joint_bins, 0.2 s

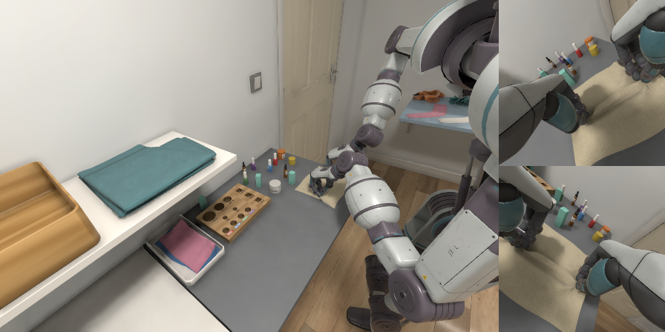R joints 38 87 -100 133 -18 -58 117, 262 -410 22, 0 0 -100, 96 -29 0, 0, tips 23 52 153, 30 68 154, 4 58 153. L joints 15 5 -68 110 -17 -80 43, 326 -252 19, 1 -1 -100, -90 43 -2, 0, tips 20 -52 151, 30 -61 154, 6 -56 152. Torso joints 563. Base. Camera 355 606 755, 28 -78 -57, -96 -27 -9

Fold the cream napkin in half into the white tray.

128 128 128 128 128 128 128 0 128 128 128 128 128 128 128 128 128 128 128 128 128 128 128 128 0 128 128 128 128 129 127 128 129 128 128 128 128 128
